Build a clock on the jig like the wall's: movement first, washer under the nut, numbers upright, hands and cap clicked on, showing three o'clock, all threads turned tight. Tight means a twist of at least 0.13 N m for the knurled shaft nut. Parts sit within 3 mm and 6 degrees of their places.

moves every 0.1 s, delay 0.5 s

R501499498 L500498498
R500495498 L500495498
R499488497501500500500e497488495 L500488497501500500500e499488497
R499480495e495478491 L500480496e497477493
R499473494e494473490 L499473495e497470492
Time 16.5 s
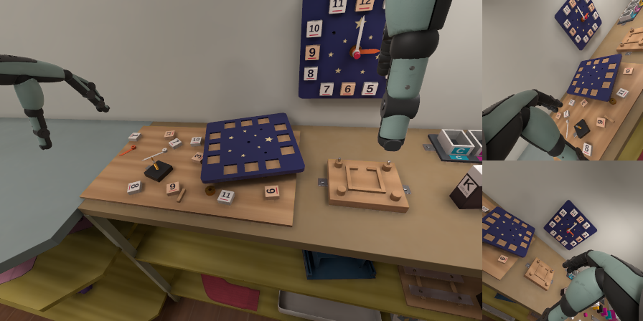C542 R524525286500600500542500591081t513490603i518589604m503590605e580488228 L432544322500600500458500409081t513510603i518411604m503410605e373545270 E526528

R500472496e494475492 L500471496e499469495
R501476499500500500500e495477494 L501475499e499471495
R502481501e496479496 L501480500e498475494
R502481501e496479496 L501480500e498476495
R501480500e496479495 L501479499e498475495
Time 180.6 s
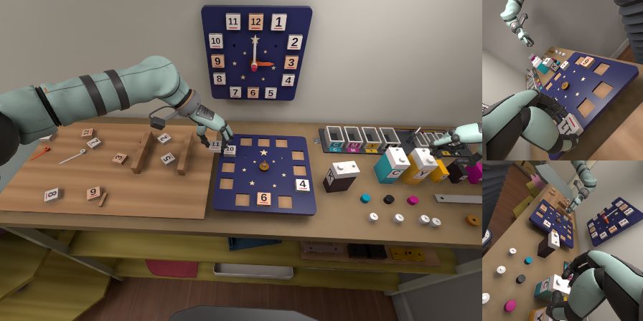C552 R608600322500600500411500545013t514522591i515557591m505537562e631536243 L485614348499600499400500508027t513480604i518440605m503440605e410558300 E503544

L503510502
hold
hold
hold
hold
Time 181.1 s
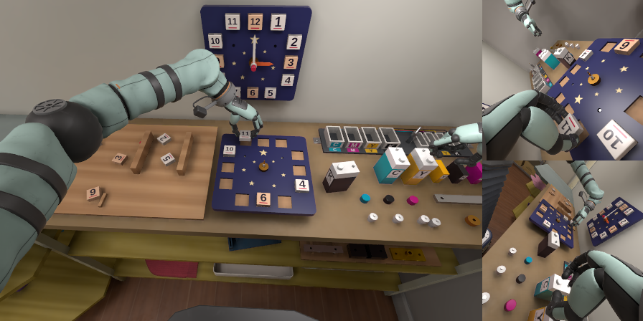C552 R608600322500600500411500545013t514522591i515557591m505537562e631536243 L503618359500600499400500507027t513480604i518440605m503440605e435563306 E503544

hold
hold
L498498498
hold
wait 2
L498501498500501498500
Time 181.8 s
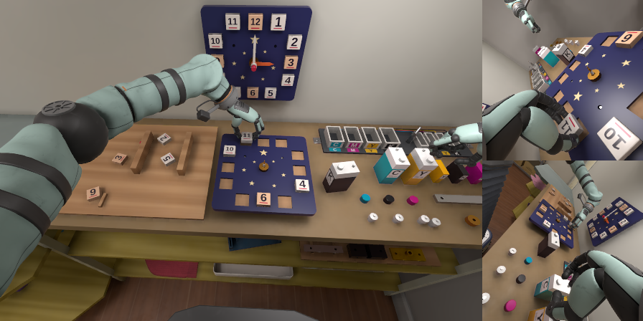C552 R608600322500600500411500545013t514522591i515557591m505537562e631536243 L503620360500600500400500506027t513480604i518440605m503440605e437563306 E503544

L498503498499503497500
L498503499
L499502498
L499502498
L499503498
L499501499
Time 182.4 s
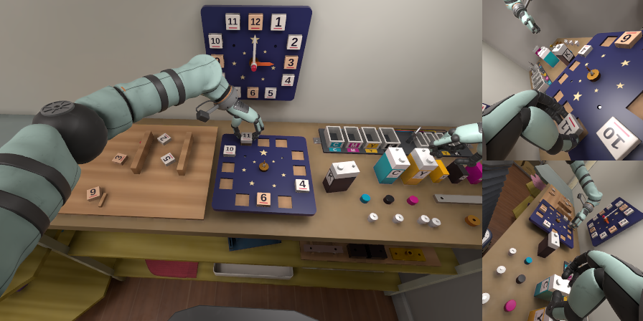C552 R608600322500600500411500545013t514522591i515557591m505537562e631536243 L503621360501600500400501507027t513480604i518440605m503440605e437564306 E503544

L499498499
hold
hold
Lt500490498i499506499m501504499
Lt500497500i500502500m500501500
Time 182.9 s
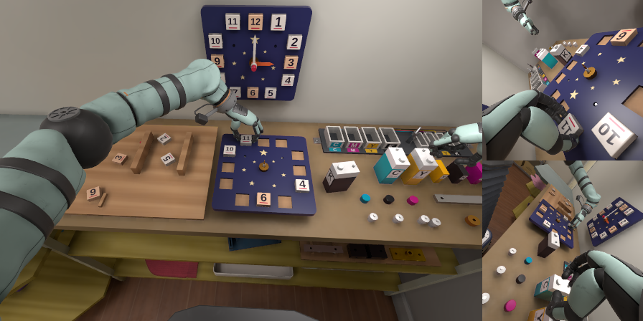C552 R608600322500600500411500545013t514522591i515557591m505537562e631536243 L503623360502600499400502509027t513480604i518440605m503440605e438566306 E503544

Lt500501500i500499500m500499500
Lt500501500i500499500
Lt500502500i500498500m500498500
Lt500502500i500498500m500497500
Lt500503500i500497500m500497500
Lt500503500i500498500
hold
Lm500499500
L498497498
L497487497i500499500
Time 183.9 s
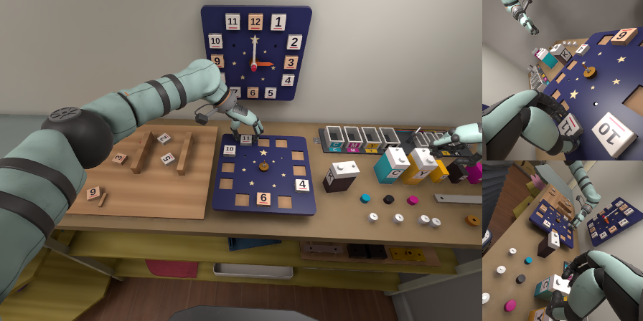C552 R608600322500600500411500545013t514522591i515557591m505537562e631536243 L503623360502600499400502509032t513482605i518438605m503438605e438566306 E503544

L493477496500499500500
L480474492500497500500
L467477487500495500500
L457483483500494500500e449485489
L452489481500493500500
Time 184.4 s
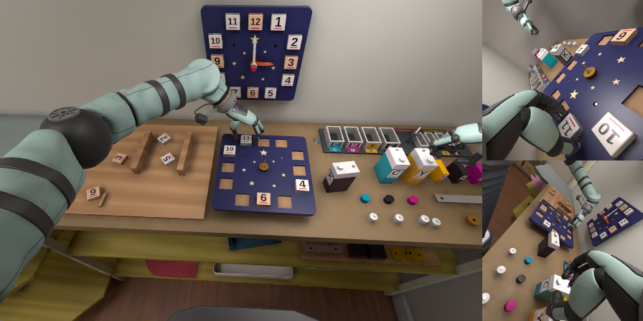C552 R608600322500600500411500545013t514522591i515557591m505537562e631536243 L503622360502600499400502509037t513485605i518436605m503436605e438566306 E503544

L451494481499494500500
L451497481499494500500
L451499481499494501500
L450500481499494501500e462492473
L450500481499494500500e466491473
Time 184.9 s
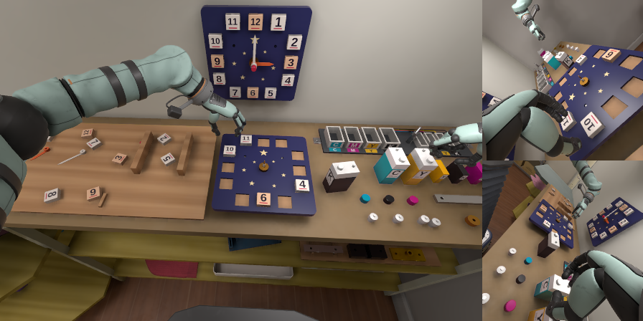C552 R608600322500600500411500545013t514522591i515557591m505537562e631536243 L488611354502600501400502501038t513485605i518435605m503435605e418558304 E503544

L451499481499493500500
L451499481499493500500
L451499481499494500500
L451500481500494501500
L451500481500494501500
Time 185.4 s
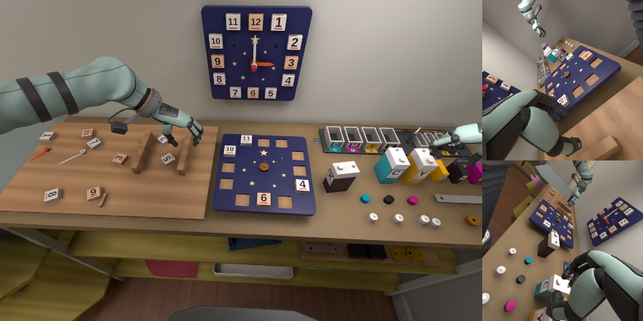C552 R608600322500600500411500545013t514522591i515557591m505537562e631536243 L461610344501600501401501489038t513485605i518435605m503435605e394553290 E503544

L452500482499494500500
L453502482499494500500
L453505482500494501500
L455508483500494501500
L462514485499494500500
